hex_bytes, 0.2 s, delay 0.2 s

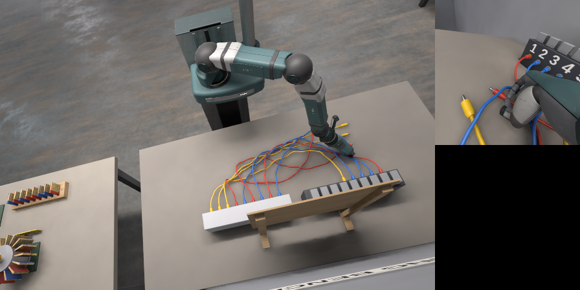R 408 1188 499, 29 93 24, 63 0 -77, 0, tips 18 42 105, 19 57 106, 7 44 64. Base. Camera 2004, -17 89 43, 98 18 0

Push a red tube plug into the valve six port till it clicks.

7B16F978E800800800FFF7E67998367E385D8418008037F1800800800
